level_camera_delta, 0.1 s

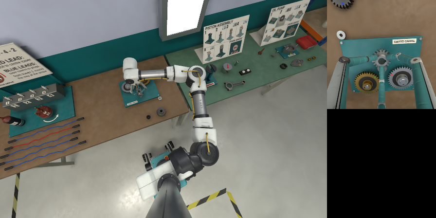R -190 871 481, 0 100 0, -98 0 22, 25, tips 0 -18 198, 16 10 199, -17 11 199. Base. Camera 960, 0 93 36, 100 0 0

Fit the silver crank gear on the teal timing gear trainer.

R501507499500506501485t500519493i473486489m525484489 B500500500
